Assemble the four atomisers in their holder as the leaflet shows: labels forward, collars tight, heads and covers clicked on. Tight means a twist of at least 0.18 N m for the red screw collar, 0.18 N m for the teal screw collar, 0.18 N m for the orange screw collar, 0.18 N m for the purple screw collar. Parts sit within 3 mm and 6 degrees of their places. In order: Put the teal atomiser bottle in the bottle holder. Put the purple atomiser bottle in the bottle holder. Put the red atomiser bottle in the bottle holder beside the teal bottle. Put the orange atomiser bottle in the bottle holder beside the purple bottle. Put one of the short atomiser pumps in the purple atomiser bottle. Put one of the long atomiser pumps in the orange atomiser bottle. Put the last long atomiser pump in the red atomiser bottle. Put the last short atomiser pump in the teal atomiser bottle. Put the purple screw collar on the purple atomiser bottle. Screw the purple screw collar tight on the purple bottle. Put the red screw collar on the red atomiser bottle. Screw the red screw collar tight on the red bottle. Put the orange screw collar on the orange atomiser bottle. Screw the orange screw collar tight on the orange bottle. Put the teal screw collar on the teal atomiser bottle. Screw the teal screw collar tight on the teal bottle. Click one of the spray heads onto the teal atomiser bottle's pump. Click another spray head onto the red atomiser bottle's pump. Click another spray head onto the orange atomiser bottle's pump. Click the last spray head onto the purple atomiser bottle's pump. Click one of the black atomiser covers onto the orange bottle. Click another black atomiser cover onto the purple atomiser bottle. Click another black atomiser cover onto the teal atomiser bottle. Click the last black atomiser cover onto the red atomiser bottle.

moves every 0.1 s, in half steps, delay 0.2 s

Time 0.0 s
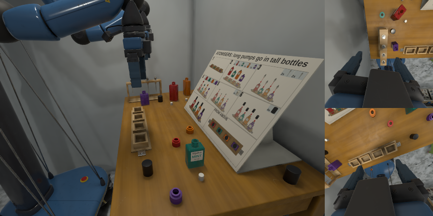C524 R484530373500600500497500400094e407484354 L481522471500600500497500400094e405487457

hold
B501499501
B505497503
R500500500 B510494506
B514492509
B519489512
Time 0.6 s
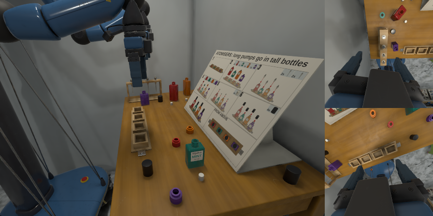C524 R485530373500600500497500400094e408484354 L481521471500600500497500400094e406487457

B523487514
L502500499 B526485516
B528483518
B531482520
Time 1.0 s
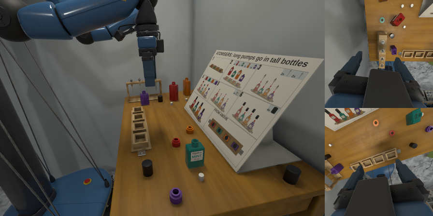C524 R495530373500600500501500400094e417484351 L487522471500600500501500400094e412487454

B532482521
B533481521
B533481521
B533481520
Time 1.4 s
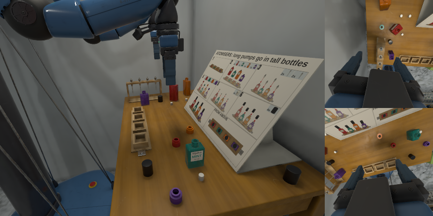C524 R509530374500600500507500400094e433484348 L496521471500600500507500400094e421487450

B531482519
B528483518
B525485517
B523487515
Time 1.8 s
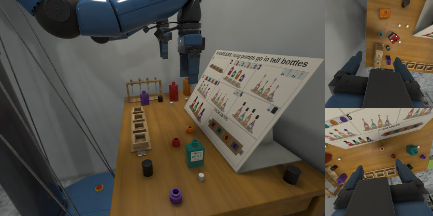C524 R523531376500600500513500401094e451484344 L504522472500600500513500401094e432487446

B519490512
B514492509
B509494506
B505497503
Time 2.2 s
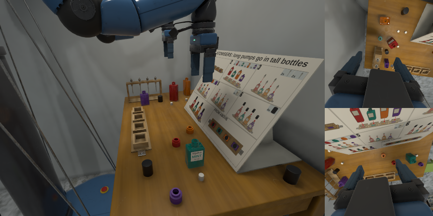C524 R535531378500600500518500402094e463484343 L511522473500600500518500402094e440487444

hold
hold
hold
hold
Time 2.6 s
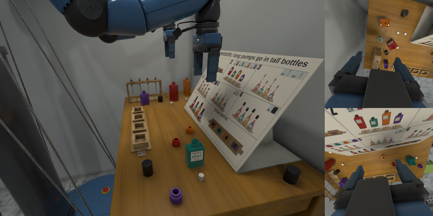C524 R537530378500600500518500402094e466484343 L512522473500600500518500402094e442487444

hold
hold
hold
hold
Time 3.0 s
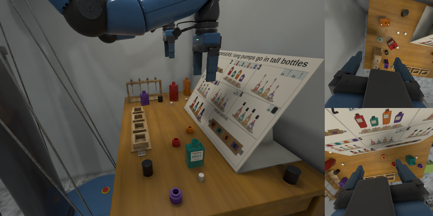C524 R537530379500600500518500402094e466484343 L512522473500600500518500402094e442487444

R498500497500498500467
R493506480500488500500
R488514461500476500500
R482522441500456500500
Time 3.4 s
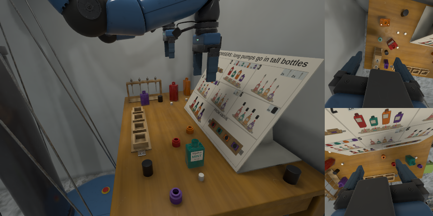C524 R536531378500600500520500402094e466484343 L512522473500600500518500402094e442487444

R474526424500438500500
R472528418500428500500
R473528415500420500500
R474526417499416498500
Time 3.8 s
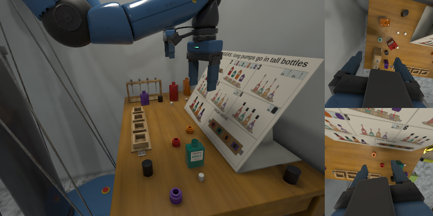C524 R533535366500600500549500413068e459488336 L512522473500600500518500402094e442487444

R475528418499416498500
R475534418497416500500
R476540423498420501500
R480546435500434500500
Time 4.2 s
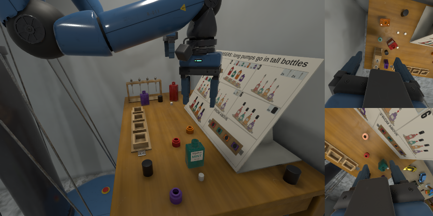C524 R526542345500600501594500466061e449493328 L512522473500600500518500402094e442487444

R483548448500448500500
R488544469499466498500
R495534486499482498500
R499520496498492501500
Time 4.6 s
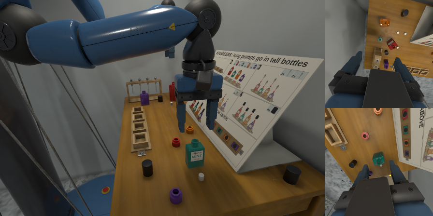C524 R521553332500600501599500512061e443495324 L512521473500600500518500402094e442487444

R500506500
hold
hold
hold
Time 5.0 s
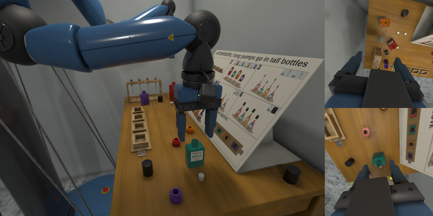C524 R521556331499600500598500518061e442495324 L512522473500600500518500402094e442487444

R500518500
R500538500
R500544500500502497500
R500540500
R500532500500500500500
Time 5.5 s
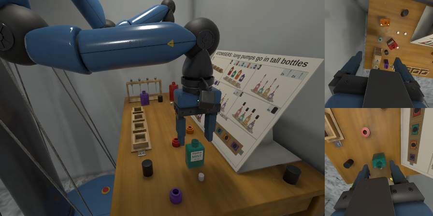C524 R521561331499600500598501518061e442495324 L512522473500600500518500402094e442487444

R500522500
R500510500
hold
hold
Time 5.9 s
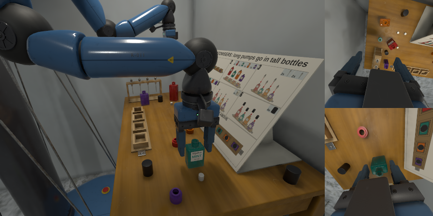C524 R521568331500600500599500517061e443495324 L512522473500600500518500402094e442487444

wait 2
R500500500500500500460
R500500500500500500460
R500498500500500500460
hold
R500500500500500500460
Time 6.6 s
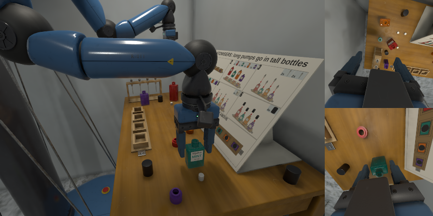C524 R521568331500600500599500517061e443495324 L512522473500600500518500402094e442487444

R500500500500500500490
R498490501500500500490
R498470501500502500490
R491458512500510500500
